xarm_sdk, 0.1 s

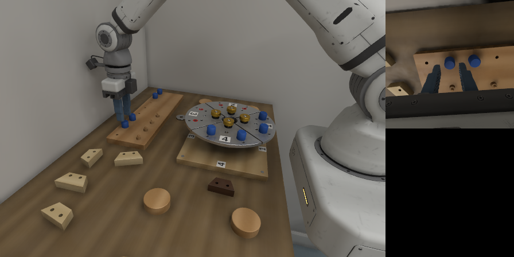R 667 -80 63, -1 0 -100, -1 -100 0, 32. Base. Camera 334 476 388, 17 -84 -51, -97 -23 6
arm.set_servo_cartesian([666.9, -80.5, 62.9, 179.9, 0.4, -0.6])
arm.set_gripper_position(250)
base.move(0.0, 0.0, 0.0)

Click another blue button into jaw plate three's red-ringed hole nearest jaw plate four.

arm.set_servo_cartesian([667.1, -80.5, 56.6, 179.9, 0.4, -0.6])
base.move(0.1, 0.0, 0.0)
